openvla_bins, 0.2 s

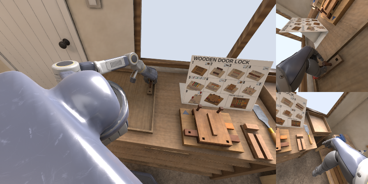R 543 186 252, 0 65 76, 81 -45 38, 96, tips 15 -12 123, 21 106 124, 4 106 125, -13 107 122, -28 104 102. L 86 -62 797, 9 40 91, -98 -11 14, 11, tips 15 -28 124, 15 -65 125, 6 -44 74, -10 -40 66, -22 -40 59. Base. Head 54 49. Camera 644, 0 -65 -76

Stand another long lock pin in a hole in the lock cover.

128 128 128 128 128 128 255 128 128 128 128 128 128 128 128 128 128 128 128 128 128 128 128 128 129 128 128 128 30 128 128 128 128 128 128 128 128 128 128 128 128 128 128 128 128 128 128 128 128
